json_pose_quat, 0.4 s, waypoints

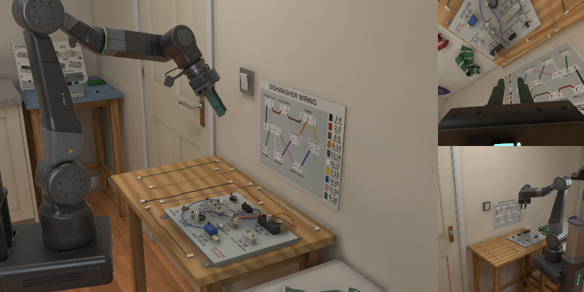R 505 41 337, 49 -17 -86, 33 94 0, 26. Base. Camera 215 -1306 723, 19 92 -34, 98 -21 -1
{"arm": {"position": [0.505, 0.041, 0.337], "rotation": [0.264, 0.161, 0.950, -0.046], "gripper": 0.026}, "base": [0.000, 0.000, 0.000]}

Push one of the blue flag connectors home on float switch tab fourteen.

{"arm": {"position": [0.484, 0.070, 0.294], "rotation": [0.135, 0.018, 0.991, 0.004]}}
